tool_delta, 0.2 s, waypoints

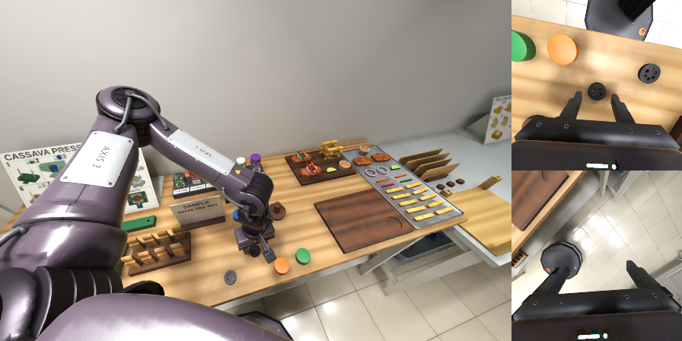R 580 352 33, 0 100 0, 94 0 -34, 110. L -5 580 227, 0 100 0, -94 0 -35, 54. Base. Head 20 44. Camera 620, 0 70 71, 100 0 0

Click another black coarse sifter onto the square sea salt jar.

R500500500 L500501518500500500500 B500500500
